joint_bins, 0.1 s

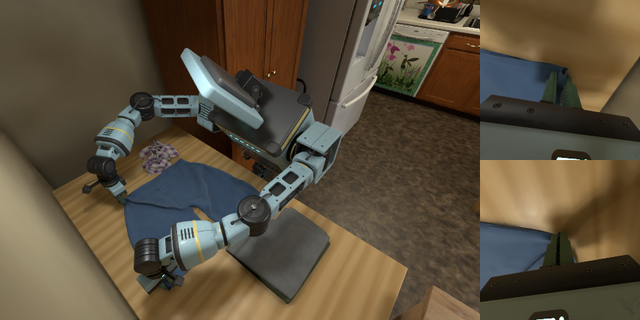R joints -42 142 60 74 107 -74 29, 623 -312 827, 0 0 -100, 3 -100 0, 3. L joints 119 3 -86 35 -94 89 -57, 688 106 816, -1 -1 -100, 100 3 -1, 12. Torso joints 319. Base. Camera 723 490 1644, -52 -50 -69, -68 74 -2

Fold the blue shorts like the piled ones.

128 128 128 128 128 128 128 11 128 127 128 127 128 128 128 23 128 128 128 128
